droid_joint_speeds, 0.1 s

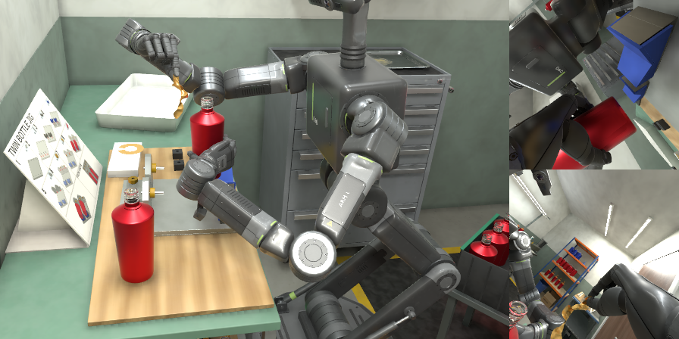R joints 81 12 -34 68 131 -81 -56, 476 40 407, -23 76 -60, -29 54 79, 0, tips 14 41 125, 16 53 126, 6 44 68, -10 41 61, -21 40 55. L joints 45 33 -40 103 130 -74 -154, 389 -5 180, 23 -97 -9, 97 23 2, 70, tips 16 0 125, 22 -84 126, 5 -85 126, -11 -86 122, -26 -89 109. Torso joints 248. Base. Camera 554 1194 762, -21 -86 -46, -98 21 5

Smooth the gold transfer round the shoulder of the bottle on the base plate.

[0.01, -0.01, -0.16, 0.28, -0.21, 0.24, 0.29, 1.00, 0.000, 0.000, 0.000, 0.000, 0.000, 0.000, 0.000, 0.000, 0.000, 0.000, 0.000, 0.000, 0.000, 0.000, 0.000, -0.14, 0.09, 0.07, 0.08, -0.07, 0.18, -0.01, 0.43, 0.000, 0.000, 0.000, 0.000, 0.000, 0.000, 0.000, 0.000, 0.000, 0.000, 0.000, 0.000, 0.000, 0.000, 0.000, 0.000, 0.000, 0.000, 0.00]
